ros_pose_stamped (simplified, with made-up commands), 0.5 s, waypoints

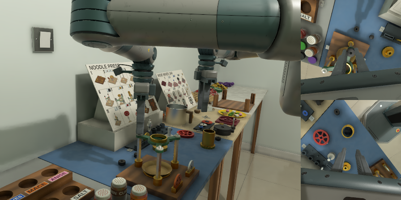R 414 -222 191, 0 0 -100, -61 79 0, 32. L 542 93 160, 0 0 -100, 45 -89 0, 25. Base. Camera 151 808 449, 44 -87 -22, -89 -46 5
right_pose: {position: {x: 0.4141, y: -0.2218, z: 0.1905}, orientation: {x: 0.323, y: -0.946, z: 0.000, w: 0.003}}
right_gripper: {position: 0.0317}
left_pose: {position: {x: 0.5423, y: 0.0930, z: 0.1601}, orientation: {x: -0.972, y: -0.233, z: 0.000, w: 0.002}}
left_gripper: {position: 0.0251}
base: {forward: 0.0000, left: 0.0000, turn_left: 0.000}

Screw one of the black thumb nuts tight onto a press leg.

right_pose: {position: {x: 0.4144, y: -0.2219, z: 0.1902}, orientation: {x: 0.323, y: -0.946, z: 0.000, w: 0.003}}
left_pose: {position: {x: 0.5425, y: 0.0930, z: 0.1561}, orientation: {x: -0.915, y: 0.403, z: -0.001, w: 0.000}}
left_gripper: {position: 0.0001}
base: {forward: -0.0001, left: 0.0000, turn_left: 0.000}
